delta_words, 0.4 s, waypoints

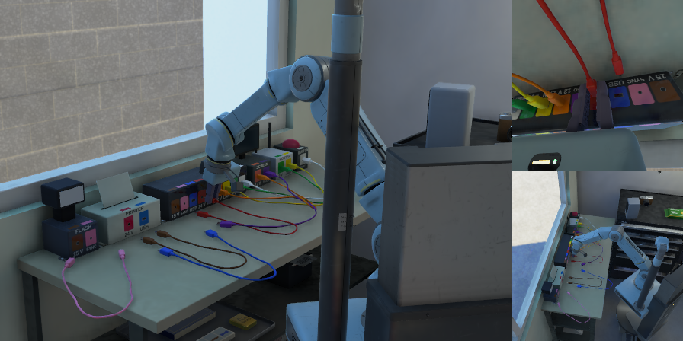R -112 609 1731, -20 97 17, -62 1 -79, 11. Base. Camera 651, 0 29 96, 100 -1 0

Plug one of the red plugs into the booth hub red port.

R left 6 away 4 close 11 B500500500
